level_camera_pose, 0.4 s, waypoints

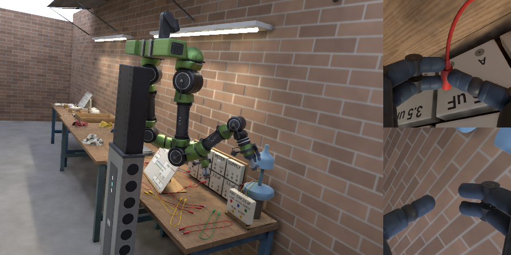R 376 388 1332, 64 66 40, 4 -55 83, 25, tips 0 -22 130, 12 20 131, -12 20 131. L 200 674 1835, 31 95 0, 10 -3 99, 3, tips 0 9 124, 12 -11 129, -12 -11 129. Base. Camera 808, 2 19 98, 99 -13 0
R594597583564566540504445583025t500500500i500500500m500500500 L550669709531595500510497599003t500500500i500500500m500500500 B500500500

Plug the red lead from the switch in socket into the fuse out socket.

L539658731511599506457499590001t500486492i500516488m500517488
